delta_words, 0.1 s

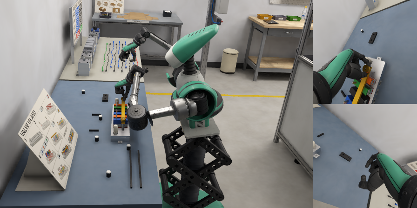R -143 672 1978, 0 100 -2, -100 0 -9, 16, tips 17 25 106, 17 68 108, 7 44 74, -10 40 66, -21 39 59. L -138 788 1686, 0 100 0, 82 0 -57, 3, tips 1 -32 125, 29 -55 125, 7 -44 70, -10 -42 62, -21 -41 57. Base. Camera 897, 3 44 90, 100 -7 0

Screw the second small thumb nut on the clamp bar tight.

R left 1 open 1t500500500m500500500r500500499l500500500 L left 2 down 1 tipaway 0 open 4t496502500i505495501m500500499r500500500l500500500 B500500500
